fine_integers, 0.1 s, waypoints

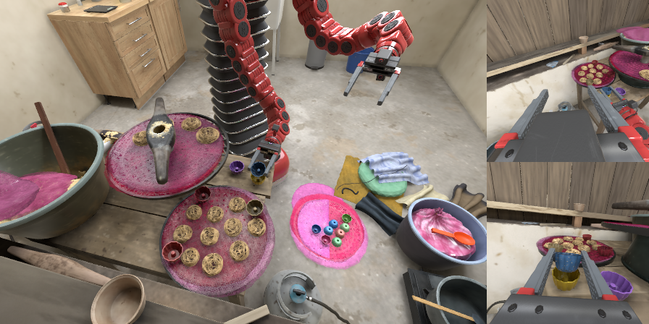R 552 -305 747, 57 -82 1, -82 -57 0, 51. L 664 -30 1008, 35 -85 -40, -93 -37 -4, 80. Camera 965 -597 1353, -58 33 -74, 52 85 -3
55205,-30480,74685,16279,-8541,16465,5122,66387,-3042,100818,18236,-12695,12309,8000

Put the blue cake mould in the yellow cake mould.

55231,-30529,72958,16317,-8564,16421,4911,66400,-3045,100820,18227,-12701,12316,8000
